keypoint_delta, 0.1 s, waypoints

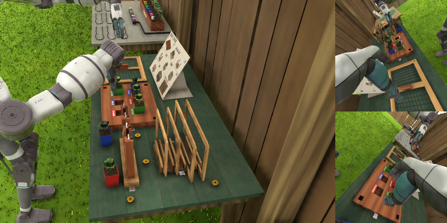R -238 711 1210, 8 100 4, -22 -2 98, 80, tips 21 8 153, 34 108 154, 10 108 154. L -301 664 1808, 0 100 0, -36 0 93, 119, tips 22 14 152, 30 -130 154, 6 -130 154. Base. Camera 939, 2 58 82, 100 -3 0

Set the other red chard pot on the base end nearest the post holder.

R508509426498499494497500503t500500500i500500500m500500500 L500500500500499500500499500 B500500500
